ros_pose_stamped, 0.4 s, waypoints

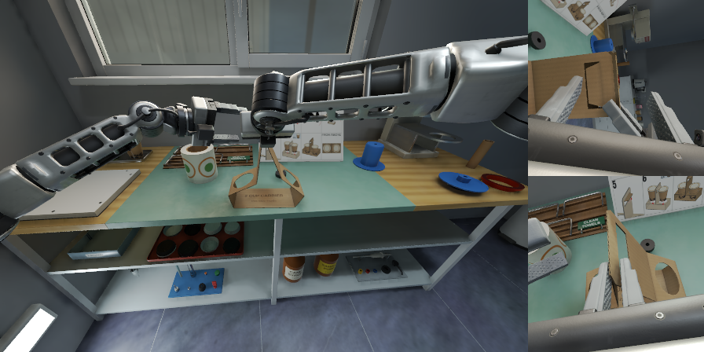R 589 38 1041, 81 12 -57, 15 -99 0, 13. L 606 110 1067, 53 -82 -20, -25 -37 89, 80. Base. Head 4 32. Camera 129 6 1206, 85 6 -53, 7 -100 0
right_pose: {position: {x: 0.5894, y: 0.0379, z: 1.0409}, orientation: {x: -0.884, y: -0.067, z: -0.460, w: 0.033}}
right_gripper: {position: 0.0128}
left_pose: {position: {x: 0.6059, y: 0.1098, z: 1.0671}, orientation: {x: 0.772, y: 0.056, z: 0.303, w: 0.556}}
left_gripper: {position: 0.0803}
base: {forward: 0.0000, left: 0.0000, turn_left: 0.000}
head: {pan: 0.069, tilt: 0.559}

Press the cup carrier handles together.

right_pose: {position: {x: 0.5896, y: 0.0378, z: 1.0407}, orientation: {x: -0.885, y: -0.068, z: -0.460, w: 0.033}}
right_gripper: {position: 0.0119}
left_pose: {position: {x: 0.6169, y: 0.0927, z: 1.0489}, orientation: {x: 0.866, y: 0.132, z: 0.104, w: 0.471}}
